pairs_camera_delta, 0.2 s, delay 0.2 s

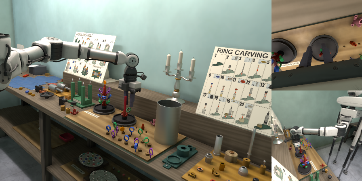R -36 67 1144, -7 96 27, 76 22 -61, 28. Camera 461, 7 -96 -27

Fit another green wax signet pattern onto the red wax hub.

position x=+1 y=-2 z=+1
